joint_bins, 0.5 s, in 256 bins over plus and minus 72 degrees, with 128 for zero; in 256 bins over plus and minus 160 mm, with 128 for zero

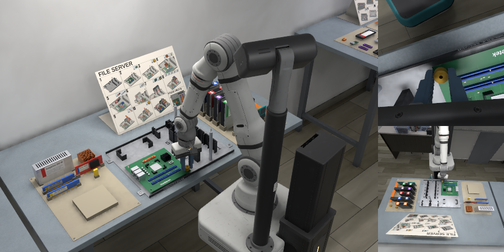R joints -4 19 142 0 20 -155, 383 23 33, 0 0 -100, 35 94 0, 21. Torso joints 508. Base. Camera -563 945 1208, 57 -57 -59, -71 -70 -1

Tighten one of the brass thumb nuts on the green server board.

128 128 128 128 128 231 39 128 128 128 128
